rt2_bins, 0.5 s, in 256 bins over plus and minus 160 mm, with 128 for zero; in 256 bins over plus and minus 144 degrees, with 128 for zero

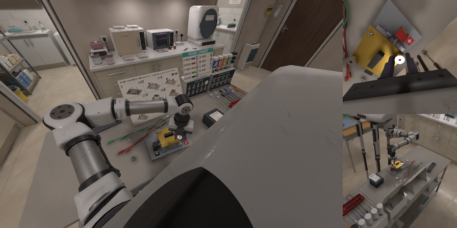R 453 -326 91, 0 0 -100, -81 -59 0, 30. Base. Camera 230 -56 598, 53 -49 -69, -68 -73 0

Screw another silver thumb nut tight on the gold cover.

0 128 128 128 128 128 185 184 128 128 128
